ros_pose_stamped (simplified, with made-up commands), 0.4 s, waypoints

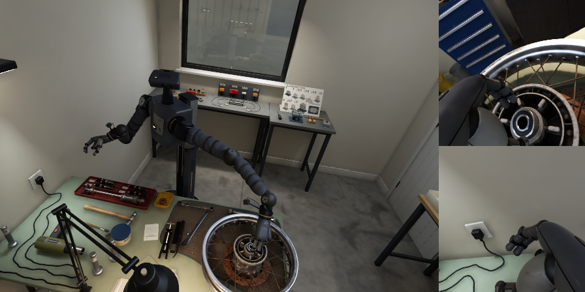R 518 -100 255, 71 41 -57, 50 -87 0, 47, tips 15 16 124, 24 77 125, 6 78 125, -10 40 66, -21 39 60. L 121 893 169, 12 -10 -99, -69 -72 -1, 52, tips 15 -14 124, 24 -81 125, 6 -81 125, -10 -41 66, -21 -39 59. Base. Camera 786 1260 1157, -59 -60 -54, -75 65 11
right_pose: {position: {x: 0.5177, y: -0.1004, z: 0.2546}, orientation: {x: -0.856, y: -0.230, z: -0.447, w: 0.119}}
right_gripper: {position: 0.0469}
right_thumb: {thumb_x: 0.0151, thumb_y: 0.0158, thumb_z: 0.1245}
right_index: {index_x: 0.0236, index_y: 0.0775, index_z: 0.1255}
right_middle: {middle_x: 0.0064, middle_y: 0.0779, middle_z: 0.1253}
right_ring: {ring_x: -0.0099, ring_y: 0.0402, ring_z: 0.0658}
right_little: {little_x: -0.0211, little_y: 0.0388, little_z: 0.0597}
left_pose: {position: {x: 0.1211, y: 0.8929, z: 0.1688}, orientation: {x: 0.924, y: -0.374, z: 0.072, w: 0.024}}
left_gripper: {position: 0.0523}
left_thumb: {thumb_x: 0.0150, thumb_y: -0.0140, thumb_z: 0.1241}
left_index: {index_x: 0.0239, index_y: -0.0812, index_z: 0.1253}
left_middle: {middle_x: 0.0061, middle_y: -0.0813, middle_z: 0.1252}
left_ring: {ring_x: -0.0098, ring_y: -0.0407, ring_z: 0.0655}
left_little: {little_x: -0.0215, little_y: -0.0387, little_z: 0.0594}
base: {forward: 0.0000, left: 0.0000, turn_left: 0.000}

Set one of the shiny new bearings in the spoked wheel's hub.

right_pose: {position: {x: 0.5179, y: -0.1005, z: 0.2544}, orientation: {x: -0.856, y: -0.230, z: -0.447, w: 0.119}}
right_thumb: {thumb_x: 0.0152, thumb_y: 0.0156, thumb_z: 0.1245}
right_index: {index_x: 0.0235, index_y: 0.0770, index_z: 0.1255}
right_ring: {ring_x: -0.0100, ring_y: 0.0402, ring_z: 0.0656}
right_little: {little_x: -0.0209, little_y: 0.0388, little_z: 0.0597}
left_pose: {position: {x: 0.1226, y: 0.8919, z: 0.1479}, orientation: {x: 0.928, y: -0.369, z: 0.053, w: 0.009}}
left_gripper: {position: 0.0546}
left_thumb: {thumb_x: 0.0151, thumb_y: -0.0118, thumb_z: 0.1241}
left_index: {index_x: 0.0239, index_y: -0.0815, index_z: 0.1253}
left_middle: {middle_x: 0.0061, middle_y: -0.0816, middle_z: 0.1248}
left_ring: {ring_x: -0.0099, ring_y: -0.0408, ring_z: 0.0652}
left_little: {little_x: -0.0212, little_y: -0.0392, little_z: 0.0592}
